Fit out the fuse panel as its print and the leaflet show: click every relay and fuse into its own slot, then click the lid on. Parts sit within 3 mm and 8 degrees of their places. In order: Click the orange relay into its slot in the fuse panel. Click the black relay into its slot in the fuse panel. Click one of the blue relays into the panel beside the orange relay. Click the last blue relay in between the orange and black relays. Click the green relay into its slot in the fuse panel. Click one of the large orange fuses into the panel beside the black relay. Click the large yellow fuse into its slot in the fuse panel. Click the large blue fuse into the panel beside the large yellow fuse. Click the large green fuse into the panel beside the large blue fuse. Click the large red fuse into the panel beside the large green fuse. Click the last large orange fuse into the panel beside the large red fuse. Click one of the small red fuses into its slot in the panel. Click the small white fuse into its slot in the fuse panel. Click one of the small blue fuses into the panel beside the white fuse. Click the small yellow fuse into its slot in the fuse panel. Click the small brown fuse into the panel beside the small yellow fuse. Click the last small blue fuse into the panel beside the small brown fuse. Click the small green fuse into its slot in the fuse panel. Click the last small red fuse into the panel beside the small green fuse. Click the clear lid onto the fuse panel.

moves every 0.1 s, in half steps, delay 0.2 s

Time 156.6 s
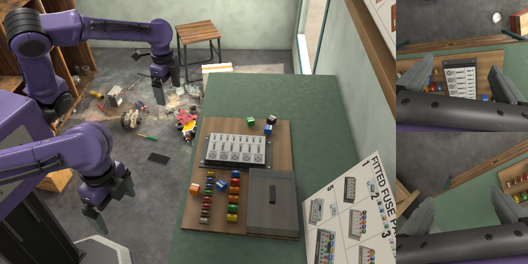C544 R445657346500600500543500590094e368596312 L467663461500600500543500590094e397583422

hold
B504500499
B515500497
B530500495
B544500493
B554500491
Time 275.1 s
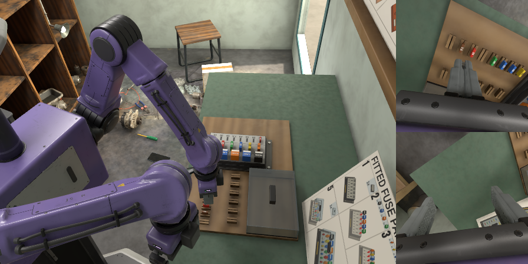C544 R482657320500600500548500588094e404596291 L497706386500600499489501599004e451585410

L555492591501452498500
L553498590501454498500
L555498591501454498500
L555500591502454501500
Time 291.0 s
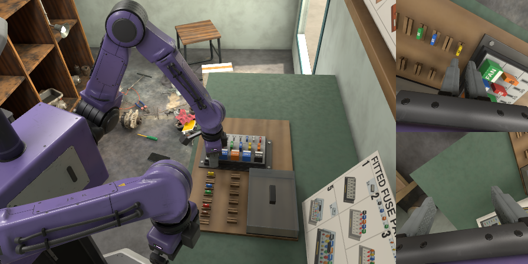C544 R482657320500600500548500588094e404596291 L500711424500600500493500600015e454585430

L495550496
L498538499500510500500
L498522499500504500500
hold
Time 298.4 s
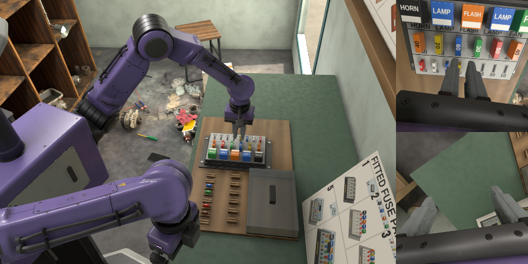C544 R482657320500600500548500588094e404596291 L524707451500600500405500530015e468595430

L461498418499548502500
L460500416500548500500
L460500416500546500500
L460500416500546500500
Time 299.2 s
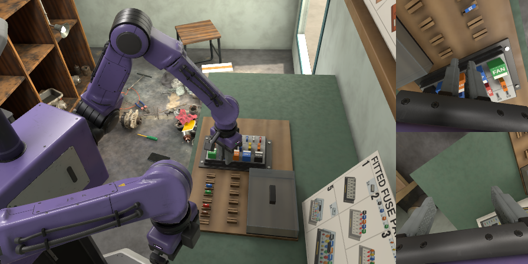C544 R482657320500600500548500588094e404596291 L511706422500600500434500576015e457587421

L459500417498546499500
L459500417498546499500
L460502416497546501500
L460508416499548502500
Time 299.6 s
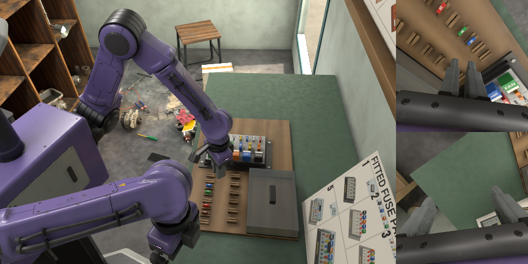C544 R482657320500600500548500588094e404596291 L505706410500600500455500589015e453585417

L461514418499548502500
L462526421500548500500
L464536426500546500500
L471550440500544500500
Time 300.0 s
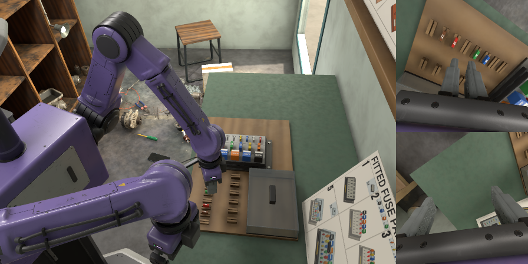C544 R482657320500600500548500588094e404596291 L498707396500600500481500598015e451585413

L479558456497542501500
L489558476497530501500
L494550489
L497534497
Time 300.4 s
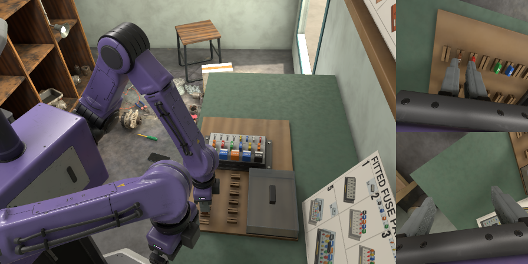C544 R482657320500600500548500588094e404596291 L493716384500600500510500599015e455588407

hold
hold
hold
hold
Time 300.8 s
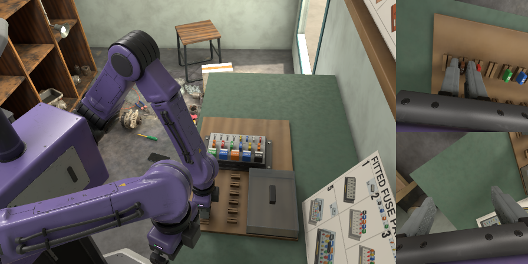C544 R482657320500600500548500588094e404596291 L492722384499600500515500599015e460592404

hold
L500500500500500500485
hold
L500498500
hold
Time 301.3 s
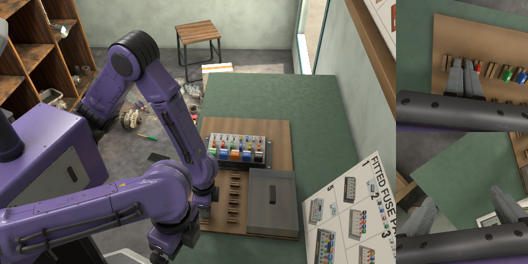C544 R482657320500600500548500588094e404596291 L492722384500600500514500599004e460592404

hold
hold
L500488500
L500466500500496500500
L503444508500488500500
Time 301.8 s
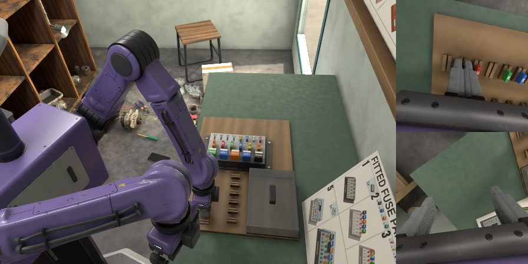C544 R482657320500600500548500588094e404596291 L492721384500600500515500599004e460592404

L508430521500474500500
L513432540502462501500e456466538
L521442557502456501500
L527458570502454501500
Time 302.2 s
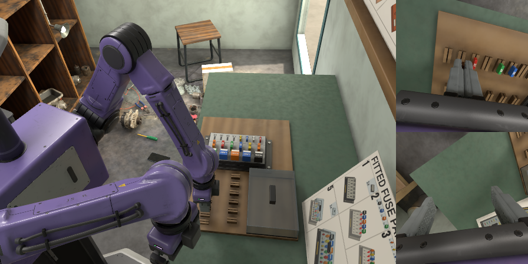C544 R482657320500600500548500588094e404596291 L493715384500600499511501599005e455588408

L530472578500452500500
L532482583500452500500
L533488586500452500500
L533492586502454501500
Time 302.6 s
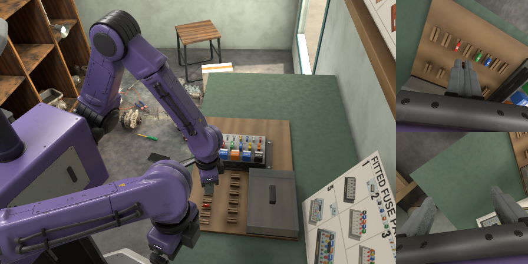C544 R482657320500600500548500588094e404596291 L497706395500600500482500598004e450584414

L533496586503454499500
L533498586503454499500
L533500586501454498500
L533500586500454500500
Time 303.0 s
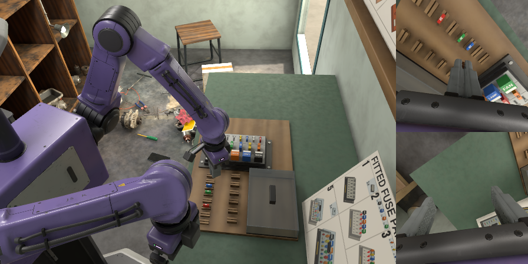C544 R482657320500600500548500588094e404596291 L502704410499600499456500590004e451584419

L533500586500454500500
L533500586502454501500
L533500586503454499500
L533500586502452501500
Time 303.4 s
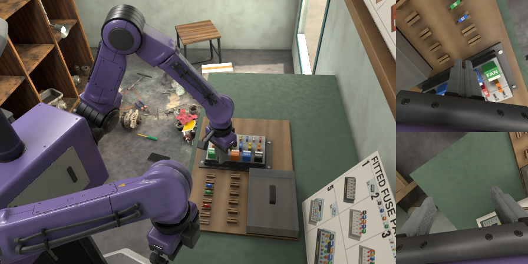C544 R482657320500600500548500588094e404596291 L507704422500600499436500577004e454585423

L533498586501452498500
L533502586500452500500
L533506586501454498500
L531514581500456500500
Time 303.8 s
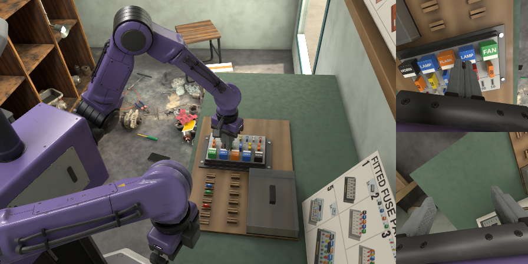C544 R482657320500600500548500588094e404596291 L514704439499600499415500553004e458588426

L528524573500458500500
L520534556502464501500
L511540535503474499500
L506536516501484498500
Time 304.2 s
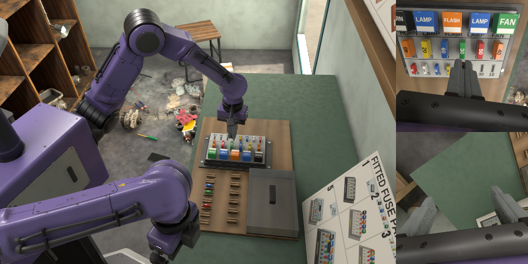C544 R482657320500600500548500588094e404596291 L519706452500600499404500529004e464592430

L503526503501492498500
L500516500
L498512499
L498512499
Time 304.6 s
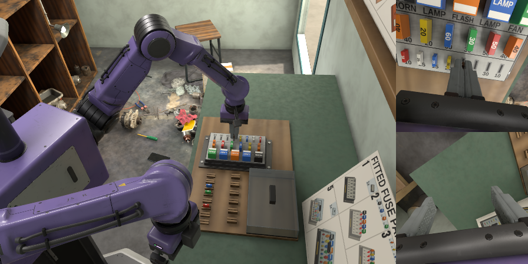C544 R482657320500600500548500588094e404596291 L521712457500600499401500517004e468596432

L501516498
L500516500
hold
hold
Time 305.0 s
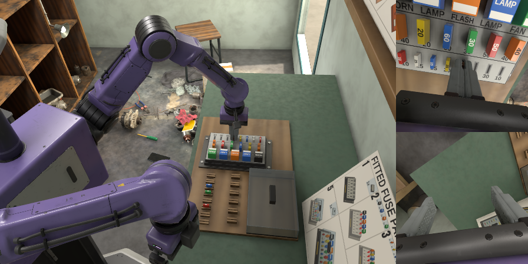C544 R482657320500600500548500588094e404596291 L521713457500600500401500517004e469597432

hold
L502518501
L502524501
hold
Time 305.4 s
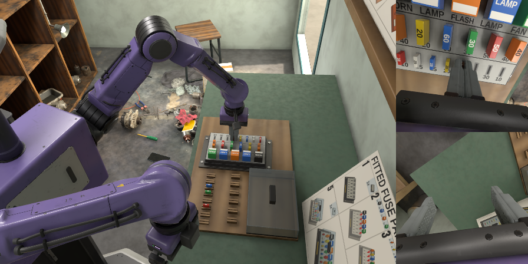C544 R482657320500600500548500588094e404596291 L521714457500600500401500517004e470597432

hold
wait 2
L502508501
L502500501
L502498501
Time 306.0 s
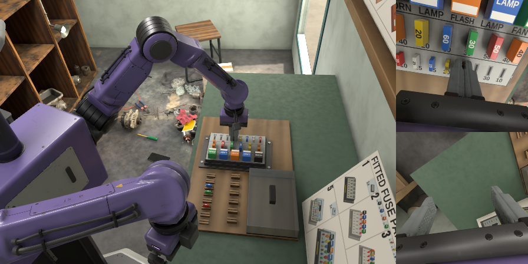C544 R482657320500600500548500588094e404596291 L521715457501600500401501517004e470598432

hold
hold
hold
L502498501500500500511
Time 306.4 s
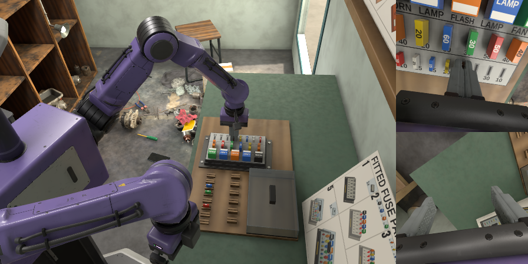C544 R482657320500600500548500588094e404596291 L521715457500600500401500517004e470598432

hold
L500498500
hold
L498488499500502500500
L499468497500506500500
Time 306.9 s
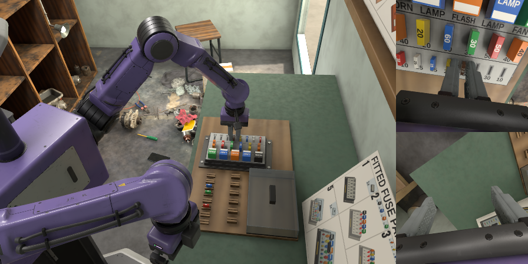C544 R482657320500600500548500588094e404596291 L521714457500600500401500517015e470598432

L494456489500514500500e470472498
L487456475500528500500
L478468460500538500500
L474480450500546500500
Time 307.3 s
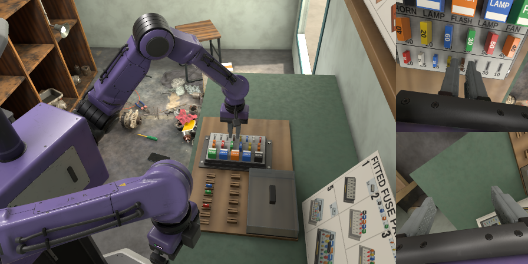C544 R482657320500600500548500588094e404596291 L520709456500600500402500521015e467595432

L471492444500546500500
L470498442500546500500
L470500442500546500500
L470500444500548500500
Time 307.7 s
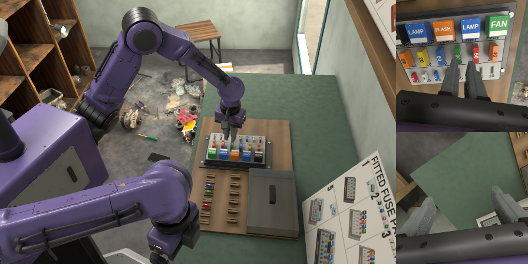C544 R482657320500600500548500588094e404596291 L516706448500600500411500545015e462590431

L470498444500548500500
L470500444499546502500
L470500442499546502500
L470500442500546500500
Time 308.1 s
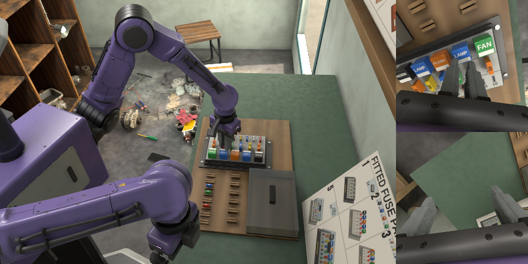C544 R482657320500600500548500588094e404596291 L511706438500600500427500568015e458588429

L470502442500546500500
L470502444500546500500
L470504444499548502500
L471508444500546500500
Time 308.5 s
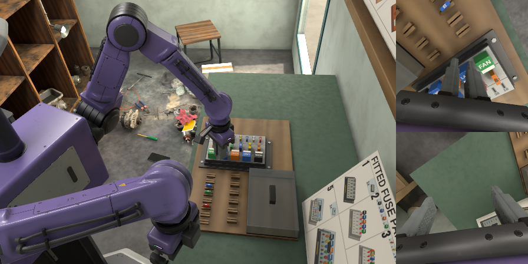C544 R482657320500600500548500588094e404596291 L507706430500600500445500583015e454585427

L471512444500546500500
L471516444500546500500
L473522447497546501500
L473530451497548501500
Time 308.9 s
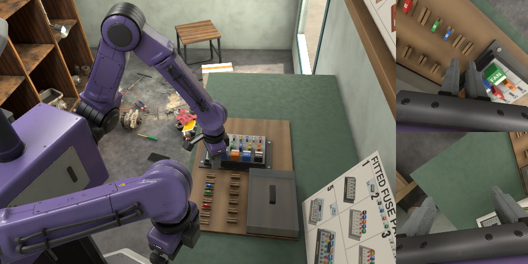C544 R482657320500600500548500588094e404596291 L501708419500600501473499596015e453584425

L479538458498548499500
L483548469500546500500
L489552480500538500500
L494550489500524500500
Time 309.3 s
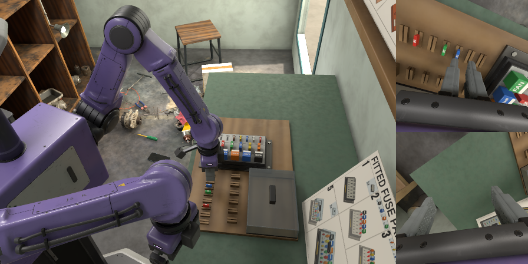C544 R482657320500600500548500588094e404596291 L497712412500600500497500600015e455586423

L498538495
L500522500
hold
L500502500
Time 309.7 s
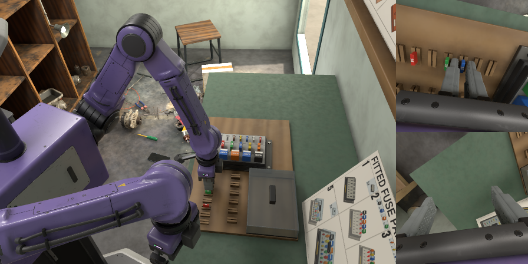C544 R482657320500600500548500588094e404596291 L496721409500600500515500599015e461590421

hold
hold
L500500500500500500485
hold
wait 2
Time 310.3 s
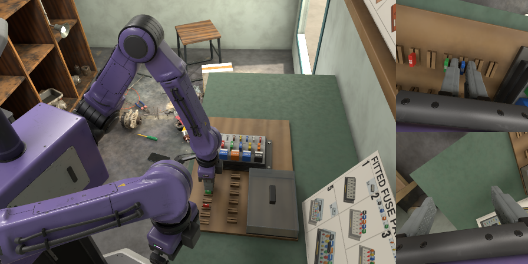C544 R482657320500600500548500588094e404596291 L496722409500600500515500599015e462591421

hold
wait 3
L500494500
L500476500500496500500
L499456502500492500500
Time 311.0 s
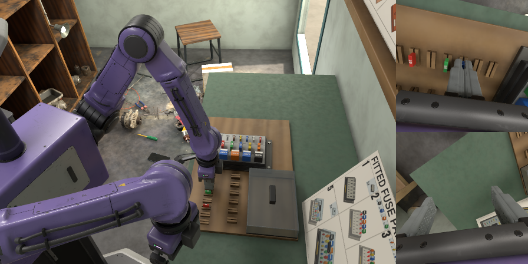C544 R482657320500600500548500588094e404596291 L496722409500600500515500599004e462591421

L503442508500478500500
L506438518500464500500
L511444531500456500500
L515452541500452500500e465482520
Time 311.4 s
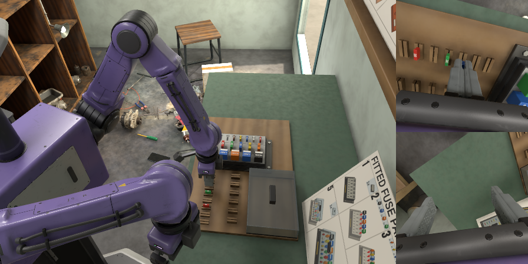C544 R482657320500600500548500588094e404596291 L496717409500600500512500599004e458587422

L519462552499450502500
L523472558500450500500
L524480562500450500500
L524486562502450501500
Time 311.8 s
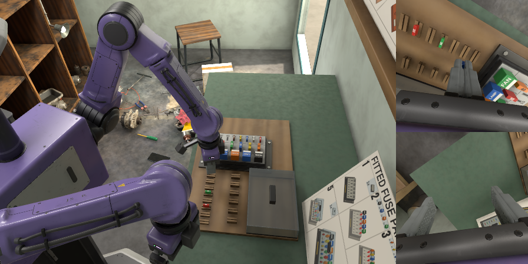C544 R482657320500600500548500588094e404596291 L499707416500600500483500599004e451584426

L524490562502450501500
L524494562502450501500
L525496565500452500500
L525498565500452500500
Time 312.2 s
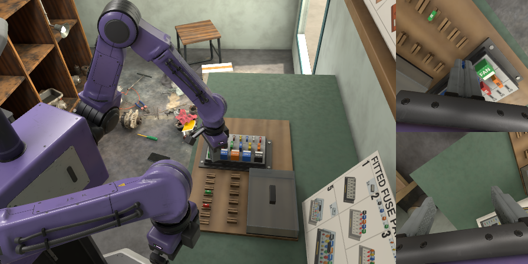C544 R482657320500600500548500588094e404596291 L503704426500600500455500589004e451583427

L525500565500452500500
L525500565501450498500
L525500565501450498500
L523500564503450499500
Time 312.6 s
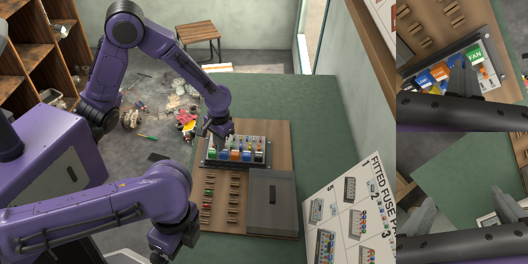C544 R482657320500600500548500588094e404596291 L507704437500600499431500573004e453585429

L523504564502450501500
L524508562502450501500
L522518560500450500500
L520528554501454498500
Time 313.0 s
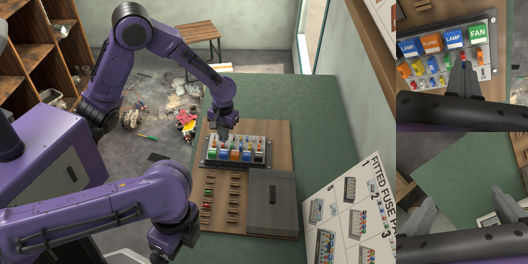C544 R482657320500600500548500588094e404596291 L511704448500600500413500550004e457587430

L516536539501462498500
L508540523501472498500
L502532510500482500500
L501522503
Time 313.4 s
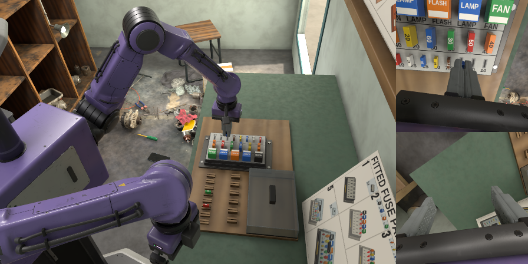C544 R482657320500600500548500588094e404596291 L514708457500600500403500524004e463592432

L500514500
L500512500
L501512498
L500516500
